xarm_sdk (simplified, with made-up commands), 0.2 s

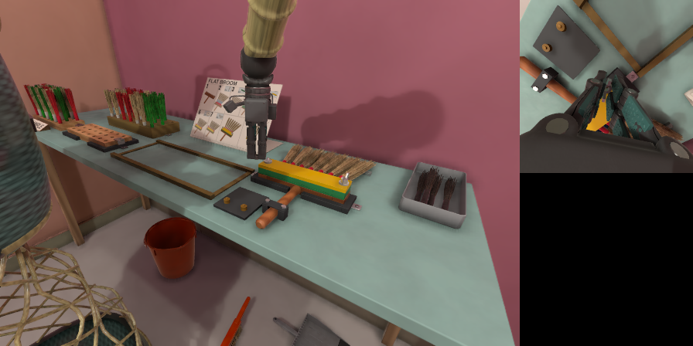R 620 -252 108, 0 -1 -100, 77 64 -1, 12. Base. Camera 175 -690 355, 65 62 -45, 70 -72 2
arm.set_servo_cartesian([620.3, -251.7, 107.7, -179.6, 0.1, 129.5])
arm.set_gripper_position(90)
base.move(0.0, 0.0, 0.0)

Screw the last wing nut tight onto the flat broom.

arm.set_servo_cartesian([639.7, -249.5, 107.4, -179.6, 0.1, 155.0])
arm.set_gripper_position(3)
